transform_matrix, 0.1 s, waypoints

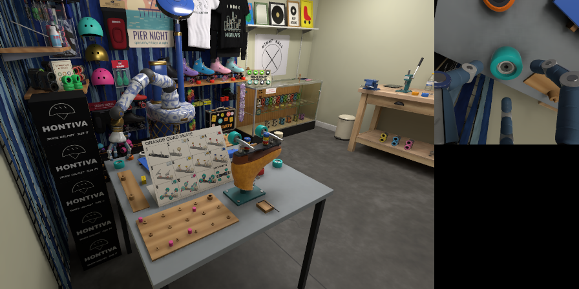R 477 -497 826, 13 -16 -98, 99 13 11, 75, tips 0 -46 146, 40 23 147, -40 23 146. Base. Camera 1779 -642 1424, -77 49 -40, 53 85 0
matrix: -0.111 0.985 0.132 0.477 0.979 0.131 -0.156 -0.497 -0.171 0.112 -0.979 0.826; gripper: 0.075; thumb: 0.000 -0.046 0.146; index: 0.040 0.023 0.147; middle: -0.040 0.023 0.146
base: 0.000 0.000 0.000

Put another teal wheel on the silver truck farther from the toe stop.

matrix: -0.106 0.985 0.133 0.477 0.980 0.126 -0.157 -0.497 -0.171 0.114 -0.979 0.789; thumb: 0.000 -0.045 0.146; index: 0.039 0.023 0.147; middle: -0.039 0.022 0.146
base: 0.000 -0.001 0.001
